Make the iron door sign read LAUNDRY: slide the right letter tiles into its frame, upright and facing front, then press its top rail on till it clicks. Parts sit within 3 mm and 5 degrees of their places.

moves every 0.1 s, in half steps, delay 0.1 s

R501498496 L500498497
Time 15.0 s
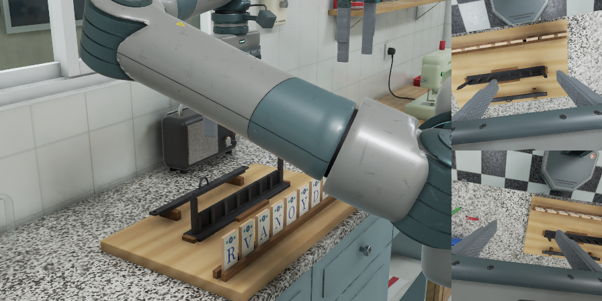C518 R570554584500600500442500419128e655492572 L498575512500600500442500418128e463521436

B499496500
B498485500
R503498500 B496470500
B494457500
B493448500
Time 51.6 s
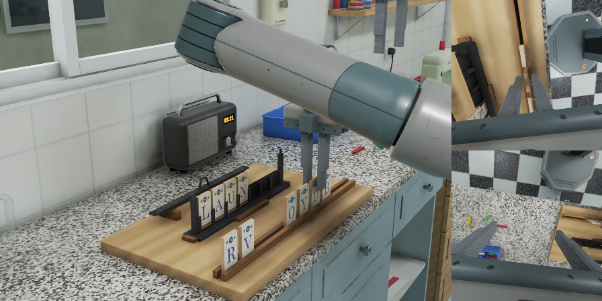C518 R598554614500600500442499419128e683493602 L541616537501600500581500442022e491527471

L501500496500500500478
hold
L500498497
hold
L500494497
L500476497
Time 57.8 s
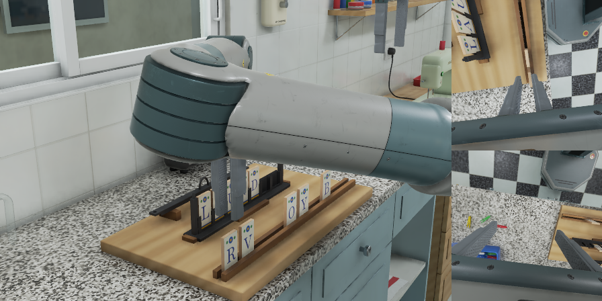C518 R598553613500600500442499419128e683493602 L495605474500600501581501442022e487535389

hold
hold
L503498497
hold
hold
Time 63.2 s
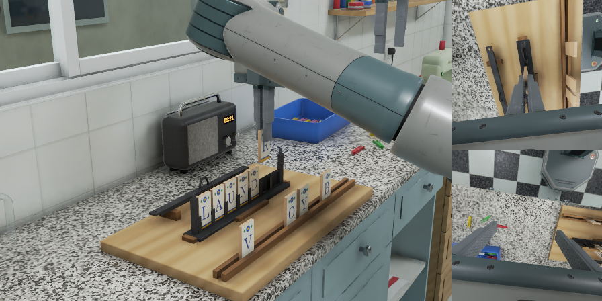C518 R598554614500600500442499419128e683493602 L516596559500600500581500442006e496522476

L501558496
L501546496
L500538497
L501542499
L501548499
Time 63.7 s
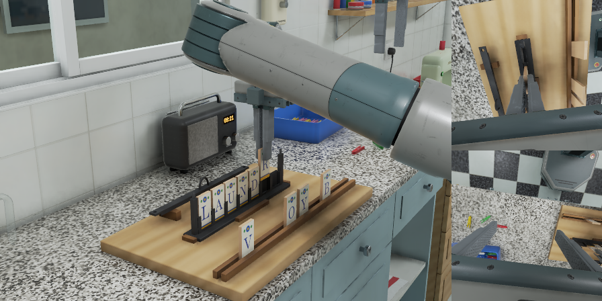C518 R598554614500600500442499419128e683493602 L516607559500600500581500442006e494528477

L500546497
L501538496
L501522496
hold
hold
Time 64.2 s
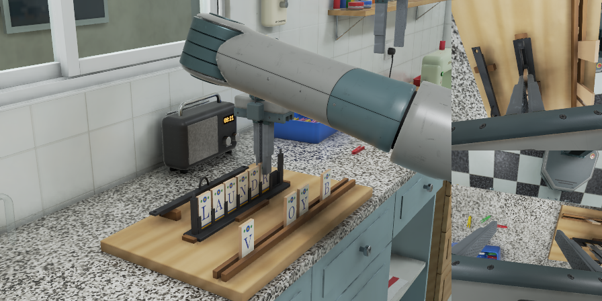C518 R598554614500600500442499419128e683493602 L516615559500600500581500442006e493533477

L501500499
hold
hold
L500498497499500501516
hold
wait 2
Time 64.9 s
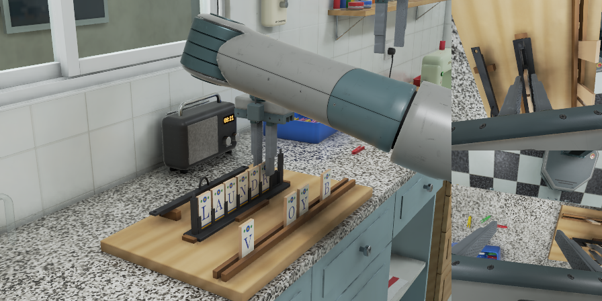C518 R598554614500600500442499419128e683493602 L516615559500600499581500442022e493533478

L501494496
L501478496
L503456494e505474494
L507428487e507460487
L516412471e505448474
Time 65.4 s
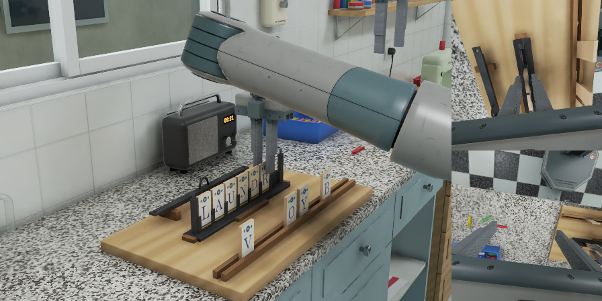C518 R598554614500600500442499419128e683493602 L516613559500600499581500442022e493531478

L533428441e495452455
L547456413e486460438
L558482393501500499500e482468429
L563494384
L563504381
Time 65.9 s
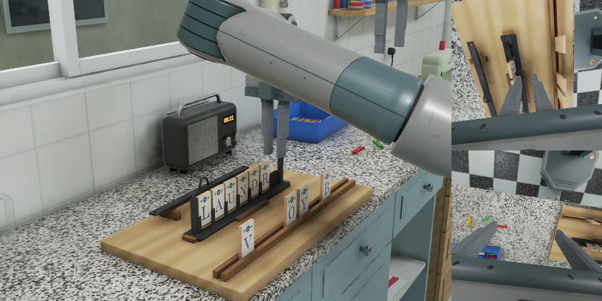C518 R598554614500600499442499419128e683492602 L522601547499600500581501442022e492522468

L561514387
L549528412
L534538439
L518534465
hold
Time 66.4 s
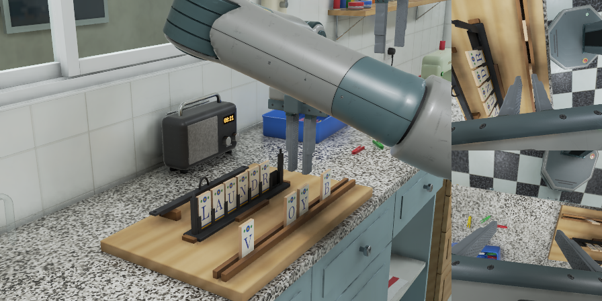C518 R598554614500600500442499419128e683492602 L533604528499600501581501442022e489520457

hold
hold
hold
hold
hold
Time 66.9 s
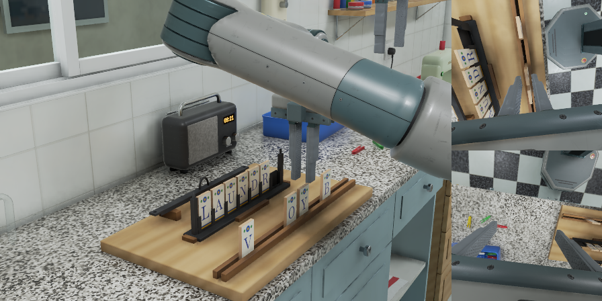C518 R598554614500600500442499419128e683492602 L534607526500600500581500442022e488521456

hold
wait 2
L498524496
L498548496
L500558494e492532514
L501550496e495526514
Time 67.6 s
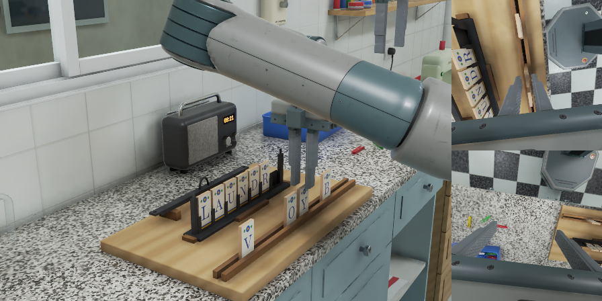C518 R598554614500600500442499419128e683492602 L534612526500600500581500442022e487523457

L501532499
hold
hold
L500500497500500500478
hold
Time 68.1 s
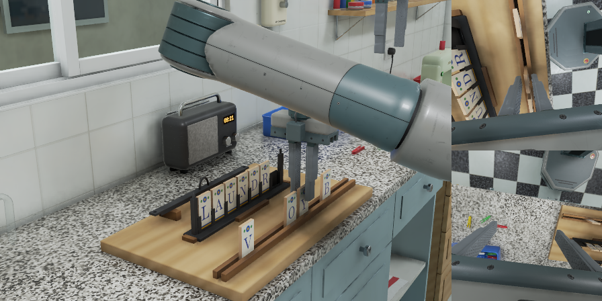C518 R598554614500600500442499419128e683492602 L534617526500600500581500442022e487526459

hold
hold
L500496497
L501476496
L501452496
L501416499
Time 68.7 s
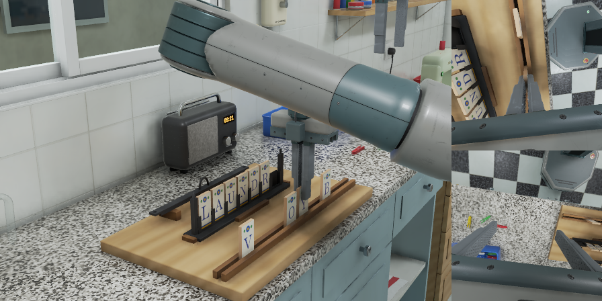C518 R598554614500600500442499419128e683492602 L534616526500600500581500442006e487526459

L500392500
L495380520e524440492
L489388541e529448513
L479418576e530470544
L472452604e530494571
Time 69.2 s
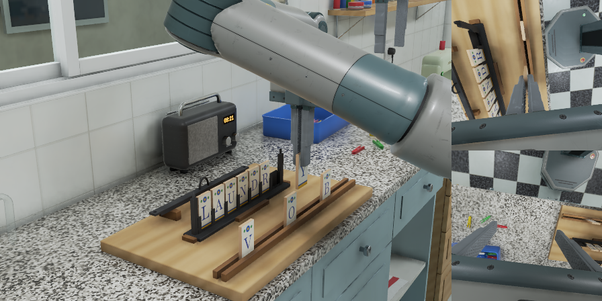C518 R598553613500600500442500419128e683492602 L533597529500600500581500442006e490516456

L467478622
L464492627
L463498629
L464504625
L472514604
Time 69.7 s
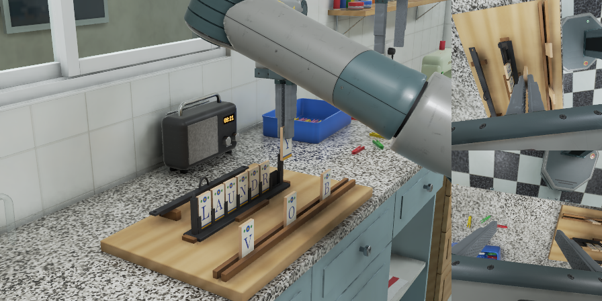C518 R598554614500600500442499419128e682493602 L526591552501600499581499442006e497517473

L478524577
L486522544
hold
hold
hold
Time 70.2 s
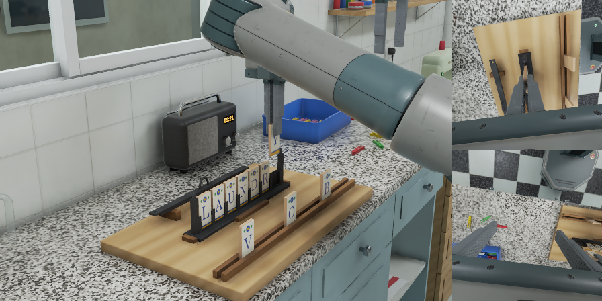C518 R598554614500600500442499419128e683492602 L522594567500600499581499442006e501522485

hold
hold
L501524499
L500546497
L501560496
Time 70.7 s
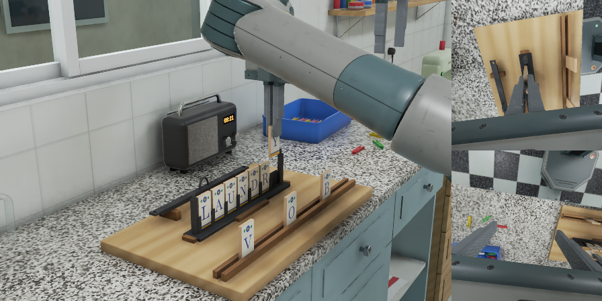C518 R598554614500600500442499419128e683492602 L522596568500600500581500442006e501523485

L501558496
L501546496e495522506
L500538497
L500540497
L500548497
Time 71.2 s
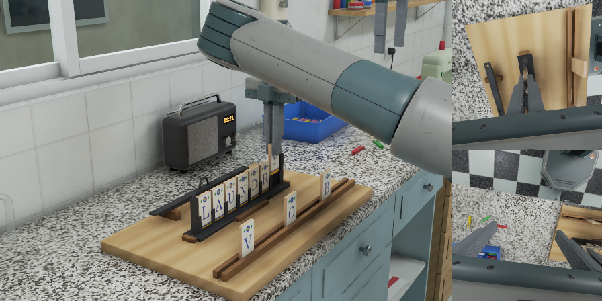C518 R598554614500600500442499419128e683492602 L522607568500600500581500442006e499528486

L500546497
L501538499
L500522497
hold
hold
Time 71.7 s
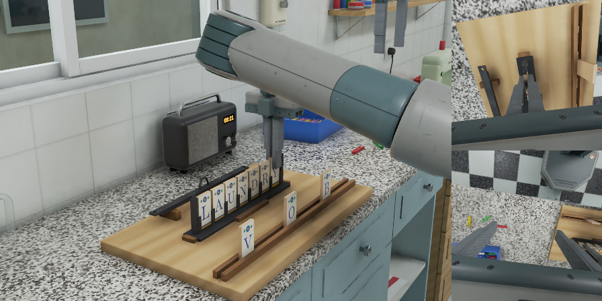C518 R598554614500600500442499419128e683492602 L522615568500600500581500442006e498532487

L500500497
hold
hold
L500498497501500501516
hold
hold
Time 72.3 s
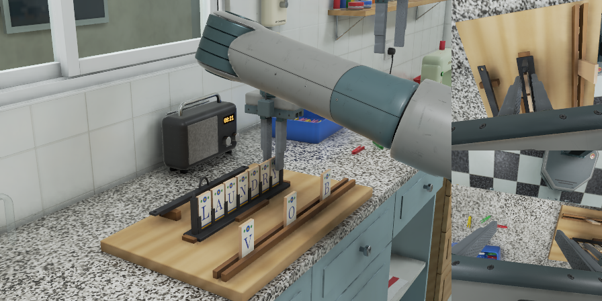C518 R598554614500600500442499419128e683492602 L522615568500600500581500442022e498533487

L503498497
L503488497
L503468497
L493440496
L478416491
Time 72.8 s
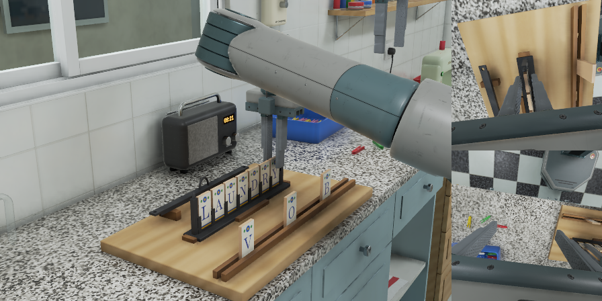C518 R598554614500600500442499419128e683492602 L522613568500600500581501442022e498532486

L451418482
L420442472
L392470463
L377490460e468510455
L371498460
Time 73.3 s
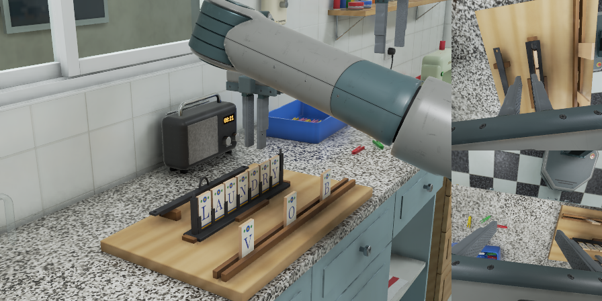C518 R598554614500600500442499419128e683492602 L509601564500600500581500442022e496527480

L371500457
L381516461
L398544466
L425566475
L455572483
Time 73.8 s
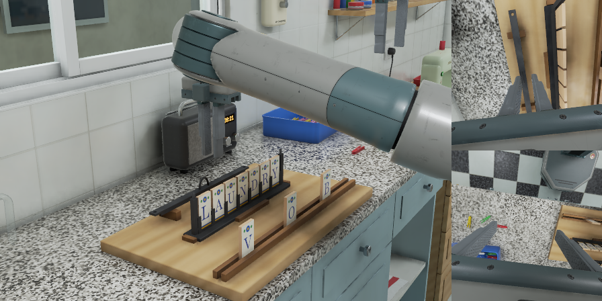C518 R598554614500600500442499419128e683492602 L485605557500600500581500442022e490531472

L481558491
L496534496
L501514496500500500500
hold
hold
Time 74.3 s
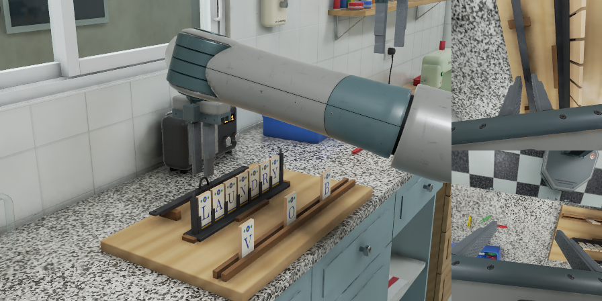C518 R598554614500600500442499419128e683492602 L481614556500600500581500442022e488538470

hold
hold
L501518499
L501538499
L501546499
L500540497
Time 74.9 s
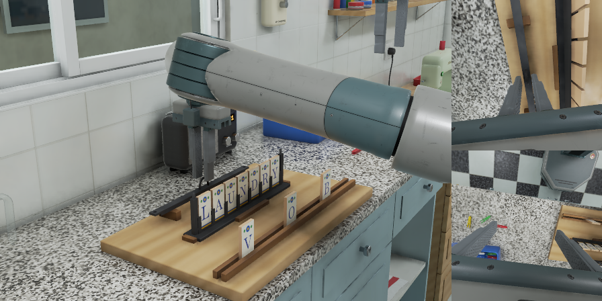C518 R598554614500600500442499419128e683492602 L481618555500600500581500442022e487539471

L500524497
hold
L501502496
L501500496500500500478
hold
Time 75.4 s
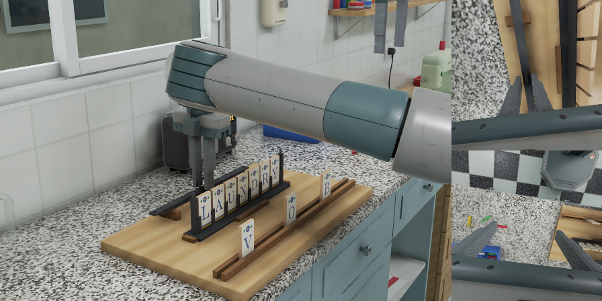C518 R598554614500600500442499419128e683492602 L481622556500600500581500442021e487542471

hold
hold
L500498497
L500482497
L500460497
L501426499e511458500
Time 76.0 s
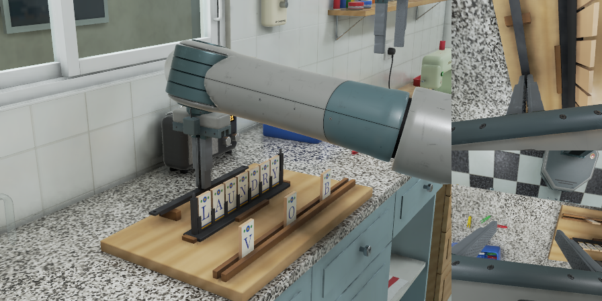C518 R598554614500600500442499419128e683492602 L481621555500600500581500442005e487542471

L504400496
L516388488
L532394475
L554420460
L571450443
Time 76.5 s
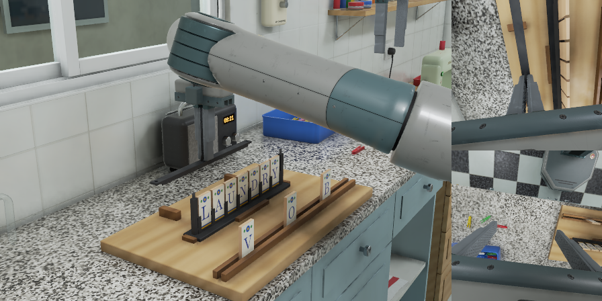C518 R598554614500600500442499419128e683492602 L484603554500600500581500442005e489532469

L587476436
L589490433
L577508443e493486463
L556518457
L534518475
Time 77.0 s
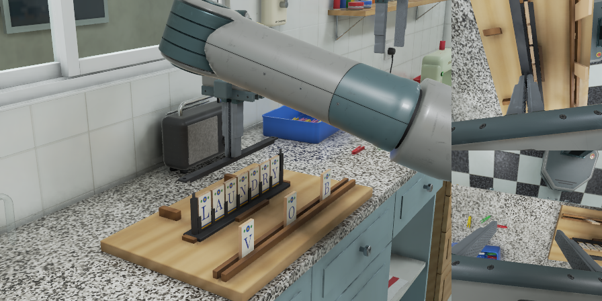C518 R598554614500600500442499418128e683492602 L499599542499600500581501442005e487525458

hold
hold
hold
hold
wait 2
L501504496
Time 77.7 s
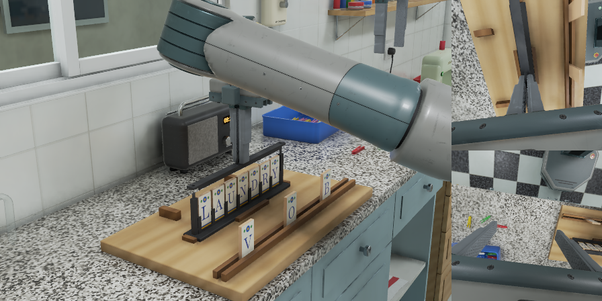C518 R598554614500600500442499419128e683492602 L502602540500600500581500442005e487525457

L501512496
L500516494
L501516496
L501516496
L501518496
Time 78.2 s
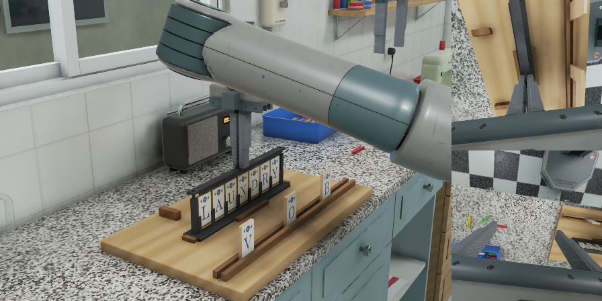C518 R598554614500600500442499419128e683492602 L502605540500600500581500442005e486526457

L500520497
L500524497
L501526496
L501534496
L500536497500500500500
